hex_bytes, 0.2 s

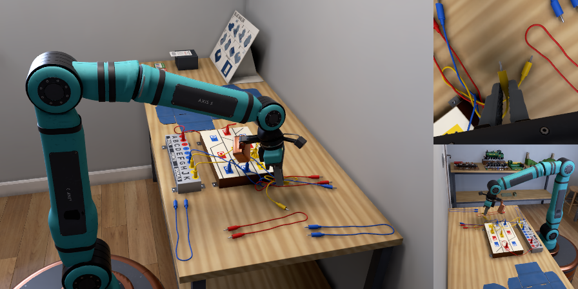R 197 730 1031, 24 97 -5, -21 0 -98, 11. Camera 1604, 0 51 86, 100 -1 0

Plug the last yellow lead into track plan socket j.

7E876E6C97896F8A9DFFB
